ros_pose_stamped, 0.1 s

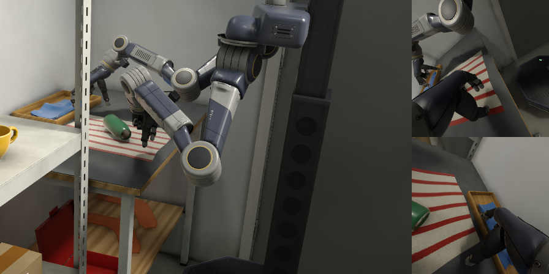R 645 -74 55, 1 1 -100, 75 66 2, 96, tips 15 -12 123, 24 106 124, 6 106 125, -10 39 70, -21 39 62. L 338 168 55, 0 -1 -100, -13 99 -1, 43, tips 14 -18 124, 24 -76 126, 6 -76 125, -10 -40 66, -21 -39 60. Base. Camera -117 1441 569, 20 -92 -34, -96 -25 10
right_pose: {position: {x: 0.6455, y: -0.0741, z: 0.0547}, orientation: {x: 0.412, y: 0.911, z: 0.007, w: 0.002}}
right_gripper: {position: 0.0960}
right_thumb: {thumb_x: 0.0149, thumb_y: -0.0121, thumb_z: 0.1230}
right_index: {index_x: 0.0236, index_y: 0.1063, index_z: 0.1241}
right_middle: {middle_x: 0.0059, middle_y: 0.1064, middle_z: 0.1253}
right_ring: {ring_x: -0.0099, ring_y: 0.0391, ring_z: 0.0703}
right_little: {little_x: -0.0211, little_y: 0.0386, little_z: 0.0620}
left_pose: {position: {x: 0.3377, y: 0.1676, z: 0.0548}, orientation: {x: 0.066, y: -0.998, z: 0.005, w: 0.001}}
left_gripper: {position: 0.0434}
left_thumb: {thumb_x: 0.0145, thumb_y: -0.0179, thumb_z: 0.1240}
left_index: {index_x: 0.0236, index_y: -0.0763, index_z: 0.1256}
left_middle: {middle_x: 0.0062, middle_y: -0.0764, middle_z: 0.1254}
left_ring: {ring_x: -0.0098, ring_y: -0.0404, ring_z: 0.0661}
left_little: {little_x: -0.0215, little_y: -0.0387, little_z: 0.0596}
base: {forward: 0.0000, left: 0.0000, turn_left: 0.000}

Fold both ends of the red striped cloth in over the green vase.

right_pose: {position: {x: 0.6455, y: -0.0742, z: 0.0547}, orientation: {x: 0.412, y: 0.911, z: 0.008, w: 0.002}}
right_thumb: {thumb_x: 0.0149, thumb_y: -0.0041, thumb_z: 0.1240}
right_index: {index_x: 0.0236, index_y: 0.1022, index_z: 0.1251}
right_middle: {middle_x: 0.0059, middle_y: 0.1024, middle_z: 0.1253}
right_ring: {ring_x: -0.0099, ring_y: 0.0401, ring_z: 0.0660}
right_little: {little_x: -0.0211, little_y: 0.0392, little_z: 0.0595}
left_pose: {position: {x: 0.3376, y: 0.1678, z: 0.0549}, orientation: {x: 0.066, y: -0.998, z: 0.004, w: 0.001}}
left_gripper: {position: 0.0436}
left_thumb: {thumb_x: 0.0146, thumb_y: -0.0178, thumb_z: 0.1240}
left_index: {index_x: 0.0236, index_y: -0.0758, index_z: 0.1256}
left_middle: {middle_x: 0.0062, middle_y: -0.0759, middle_z: 0.1253}
left_ring: {ring_x: -0.0098, ring_y: -0.0404, ring_z: 0.0663}
left_little: {little_x: -0.0210, little_y: -0.0388, little_z: 0.0593}
base: {forward: 0.0001, left: 0.0000, turn_left: 0.000}
